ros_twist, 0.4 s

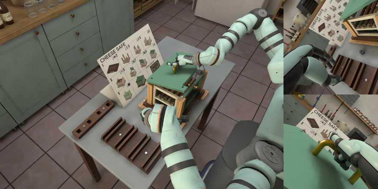R 563 -40 226, 33 14 -93, 94 -2 33, 0, tips 54 81 66, 20 38 48, 4 38 45. L 457 325 278, -1 0 -100, -91 42 0, 26, tips 13 -20 105, 20 -59 106, 5 -58 106. Base. Camera 231 660 917, 40 -52 -76, -79 -61 0

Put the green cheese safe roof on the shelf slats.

right_twist: {linear: {x: -0.002, y: -0.001, z: -0.025}, angular: {x: 0.00, y: 0.00, z: 0.00}}
right_gripper: {position: 0.000}
right_thumb: {thumb_x: 0.000, thumb_y: 0.000, thumb_z: 0.000}
right_index: {index_x: 0.000, index_y: 0.000, index_z: 0.000}
right_middle: {middle_x: 0.000, middle_y: 0.000, middle_z: 0.000}
left_twist: {linear: {x: 0.000, y: 0.000, z: 0.000}, angular: {x: 0.00, y: 0.00, z: 0.00}}
left_gripper: {position: 0.026}
left_thumb: {thumb_x: 0.000, thumb_y: 0.000, thumb_z: 0.000}
left_index: {index_x: 0.000, index_y: 0.000, index_z: 0.000}
left_middle: {middle_x: 0.000, middle_y: 0.000, middle_z: 0.000}
cmd_vel: {linear: {x: 0.000, y: 0.000}, angular: {z: 0.000}}
